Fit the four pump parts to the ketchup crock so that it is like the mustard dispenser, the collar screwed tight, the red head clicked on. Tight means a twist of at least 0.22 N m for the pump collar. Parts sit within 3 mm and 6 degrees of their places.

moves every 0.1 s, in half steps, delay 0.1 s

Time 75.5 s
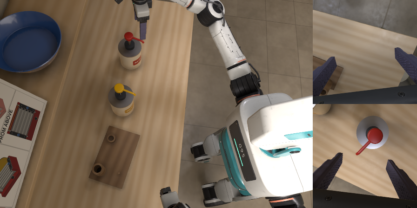C569 R492732425500600500476500597096e561695419 L522736239500600500528500404128e573684185

done
